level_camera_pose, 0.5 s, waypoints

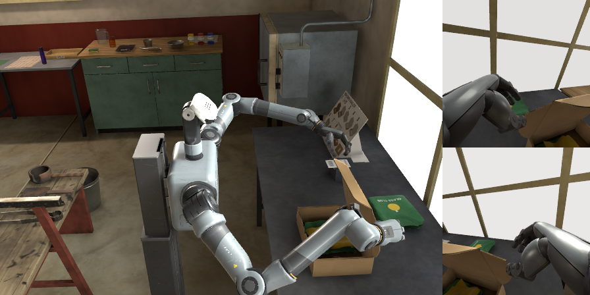R 490 902 1042, 11 70 71, 99 -15 0, 34, tips 17 21 123, 26 72 125, 6 72 124, -15 72 121. L 484 908 1557, 12 70 -71, -99 15 -3, 34, tips 17 -21 124, 26 -72 125, 6 -72 125, -15 -73 121. Base. Camera 1210, -2 48 87, 100 4 0
R622726510511570571599485500034t500500500i500500500m500500500r500500500 L621727639512570429401515497034t500500500i500500500m500500500r500500500 B500500500

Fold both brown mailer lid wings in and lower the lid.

R626740527512569572599485499035m500499500 L624740625515569430401514494035
